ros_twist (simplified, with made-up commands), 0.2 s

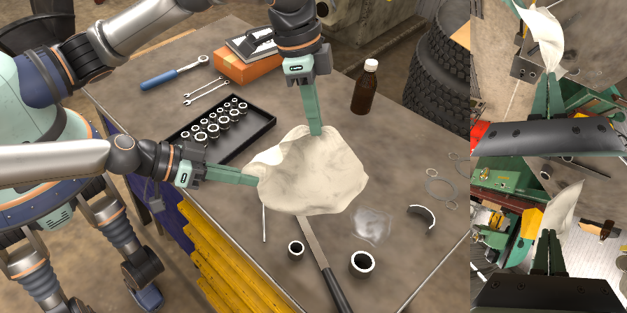R 505 302 1104, 54 74 -40, -84 45 -31, 2. L 556 402 1204, 30 6 -95, -53 84 -11, 3. Camera 843 4 1651, -53 42 -73, 65 76 -4

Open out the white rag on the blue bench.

right_twist: {linear: {x: 0.059, y: 0.008, z: 0.049}, angular: {x: -0.24, y: -0.18, z: -0.03}}
right_gripper: {position: 0.000}
left_twist: {linear: {x: -0.005, y: 0.143, z: -0.081}, angular: {x: -0.50, y: -0.18, z: 1.34}}
left_gripper: {position: 0.000}
